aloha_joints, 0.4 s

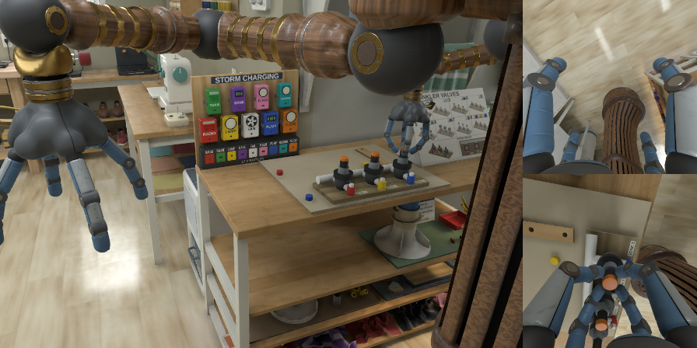R joints 95 88 -110 127 76 -75 -90, 435 -501 141, 0 0 -100, -56 83 0, 35, tips 0 -27 179, 27 0 179, 0 28 179, -27 0 179. L joints -5 88 83 123 -92 -96 61, 376 624 327, -1 0 -100, 100 -1 -1, 195, tips 0 110 179, 110 0 179, 0 -110 179, -110 0 179. Torso joints 372. Camera -231 768 639, 68 -60 -41, -66 -75 0
[-0.086, 1.544, 1.455, 2.146, -1.614, -1.682, 1.068, 1.00, 0.000, 0.110, 0.179, 0.110, 0.000, 0.179, 0.000, -0.110, 0.179, -0.110, 0.000, 0.179, 1.656, 1.536, -1.921, 2.214, 1.325, -1.315, -1.574, 0.18, 0.000, -0.027, 0.179, 0.027, 0.000, 0.179, 0.000, 0.028, 0.179, -0.027, 0.000, 0.179, 0.372]

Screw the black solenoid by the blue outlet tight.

[-0.086, 1.544, 1.456, 2.146, -1.613, -1.681, 1.068, 1.00, 0.000, 0.110, 0.179, 0.110, 0.000, 0.179, 0.000, -0.110, 0.179, -0.110, 0.000, 0.179, 1.634, 1.599, -1.962, 2.211, 1.354, -1.241, -2.271, 0.13, 0.000, -0.022, 0.179, 0.021, 0.000, 0.179, 0.000, 0.022, 0.179, -0.021, 0.000, 0.179, 0.372]
